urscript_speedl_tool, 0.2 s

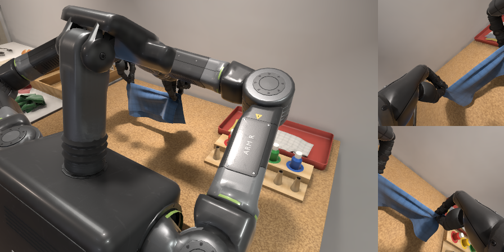R -33 400 763, 8 99 15, 47 -17 86, 0, tips 13 39 123, 24 49 125, 6 54 125, -10 43 56, -22 42 51. L -202 399 871, 11 99 14, -59 17 -79, 0, tips 15 -44 122, 25 -49 125, 5 -49 123, -10 -43 56, -22 -42 51. Base. Camera 1380, 2 56 83, 100 -3 0

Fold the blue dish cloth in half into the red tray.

speedl(in_tool([-0.010, 0.021, 0.005, 0.00, 0.00, 0.00]), a=5) # right
rq_move(255) # right
set_thumb([0.000, 0.000, 0.000]) # right
set_index([0.000, 0.000, 0.000]) # right
set_middle([0.000, 0.000, 0.000]) # right
set_ring([0.000, 0.000, 0.000]) # right
set_little([0.000, 0.000, 0.000]) # right
speedl(in_tool([0.010, -0.023, 0.001, 0.00, 0.00, 0.00]), a=5) # left
rq_move(255) # left
set_thumb([0.000, 0.000, 0.000]) # left
set_index([0.000, 0.000, 0.000]) # left
set_middle([0.000, 0.000, 0.000]) # left
set_ring([0.000, 0.000, 0.000]) # left
set_little([0.000, 0.000, 0.000]) # left
set_base([0.000, 0.000, 0.00])
